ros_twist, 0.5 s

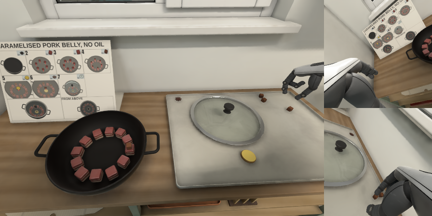R 409 -661 116, 0 1 -100, 99 14 0, 14, tips 15 26 124, 15 68 125, 7 43 74. L 410 330 264, 0 0 -100, -100 0 0, 96, tips 15 12 123, 21 -106 124, 4 -106 125. Base. Head -26 42. Camera 218 -36 437, 67 -32 -66, -43 -90 0

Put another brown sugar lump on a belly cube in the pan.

right_twist: {linear: {x: -0.023, y: -0.145, z: -0.052}, angular: {x: 0.00, y: 0.00, z: -0.29}}
right_gripper: {position: 0.014}
right_thumb: {thumb_x: 0.000, thumb_y: 0.000, thumb_z: 0.000}
right_index: {index_x: 0.000, index_y: 0.000, index_z: 0.000}
right_middle: {middle_x: 0.000, middle_y: 0.000, middle_z: 0.000}
left_twist: {linear: {x: 0.000, y: 0.000, z: 0.000}, angular: {x: 0.00, y: 0.00, z: 0.00}}
left_gripper: {position: 0.096}
left_thumb: {thumb_x: 0.000, thumb_y: 0.000, thumb_z: 0.000}
left_index: {index_x: 0.000, index_y: 0.000, index_z: 0.000}
left_middle: {middle_x: 0.000, middle_y: 0.000, middle_z: 0.000}
cmd_vel: {linear: {x: 0.000, y: 0.000}, angular: {z: 0.000}}
head: {pan: 0.00, tilt: 0.00}
